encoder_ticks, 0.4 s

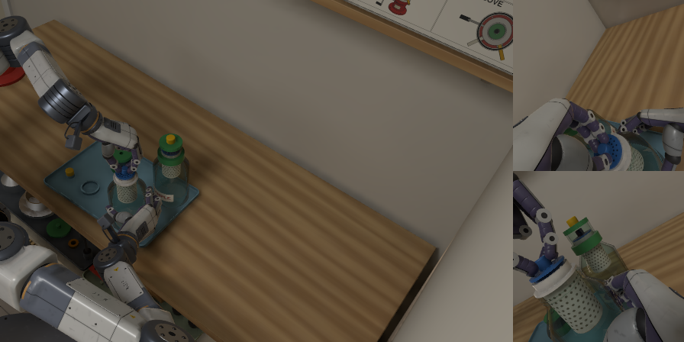R joints 84 79 -128 143 -49 -38 -172, 409 -135 91, 29 90 -32, 96 -28 9, 90, tips 15 -3 124, 21 105 124, 4 98 126, -13 96 121, -28 97 106. L joints 99 10 -79 114 68 -84 71, 412 -124 203, 1 -2 -100, -82 57 -2, 8, tips 16 -35 124, 23 -60 124, 6 -57 126, -10 -43 56, -22 -42 51. Torso joints 591. Base. Camera -77 -850 1111, 56 40 -72, 66 -74 11
3007,2945,592,3671,1490,1614,91,90,15,-3,124,21,105,124,4,98,126,-13,96,121,-28,97,106,3180,2156,1146,3347,2819,1093,2859,8,16,-35,124,23,-60,124,6,-57,126,-10,-43,56,-22,-42,51,591,0,0,2048

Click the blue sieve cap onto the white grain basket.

3008,2945,593,3668,1489,1617,93,75,14,18,125,22,99,127,4,91,126,-12,93,122,-28,98,106,3163,2155,1130,3350,2797,1102,2865,0,15,-46,121,22,-57,123,6,-50,122,-10,-43,56,-21,-41,51,591,0,0,2048
